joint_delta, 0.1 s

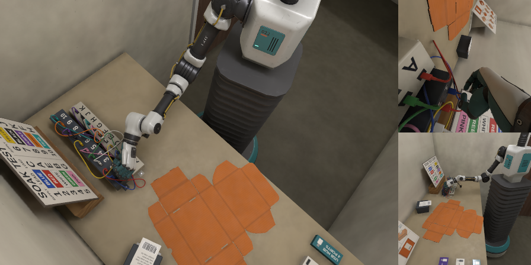R joints 17 14 79 32 -28 -90, 635 -344 934, 74 -48 -47, 57 82 5, 0, tips 18 35 106, 18 58 108, 7 43 75, -10 41 66, -21 39 60. Torso joints 458. Base. Camera 821 -30 2041, -41 -7 -91, -39 91 11

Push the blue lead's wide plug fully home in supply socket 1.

R504500490508504492500t500501500i500500500m500500500l500500500 B500500500
